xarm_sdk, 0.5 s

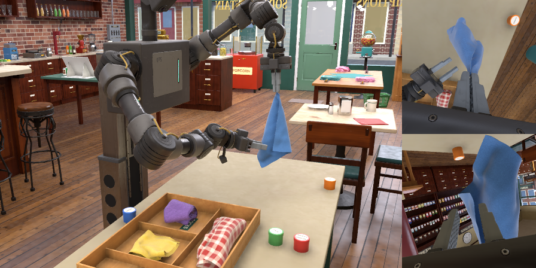R 521 35 213, 64 72 -27, -75 66 1, 31. L 545 118 420, 8 -4 -100, 99 9 8, 2. Base. Camera 1000 -1351 657, -45 85 -26, 88 47 0
right.set_servo_cartesian([521.5, 35.1, 213.2, 178.5, 74.3, -133.1])
right.set_gripper_position(237)
left.set_servo_cartesian([544.5, 118.0, 420.2, 175.6, 2.6, 95.2])
left.set_gripper_position(12)
base.move(0.0, 0.0, 0.0)

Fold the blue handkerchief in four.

right.set_servo_cartesian([529.6, 54.9, 209.7, 178.7, 78.5, -136.0])
left.set_servo_cartesian([544.5, 118.0, 420.3, 175.6, 2.6, 95.1])
left.set_gripper_position(0)
base.move(-0.1, 0.0, 0.0)
